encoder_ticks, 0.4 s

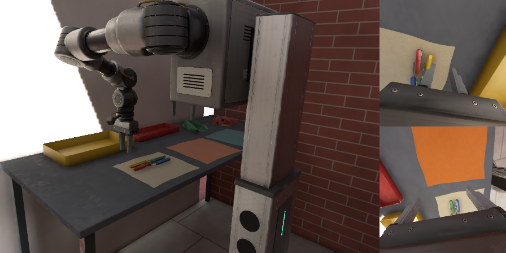R joints 101 32 -117 123 -67 -4 89, 429 -221 183, 0 0 -100, -100 0 0, 110. L joints 85 8 -116 95 -64 -7 86, 470 79 77, 0 0 -100, 100 0 0, 36. Torso joints 804. Base. Camera -392 718 448, 62 -75 -25, -76 -64 4
3192,2409,720,3452,1282,2002,3059,110,3018,2140,732,3124,1317,1972,3026,36,804,0,0,2048

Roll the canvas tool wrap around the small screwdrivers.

3192,2409,720,3452,1282,2003,3059,110,3018,2145,731,3122,1318,1973,3019,36,804,0,0,2048
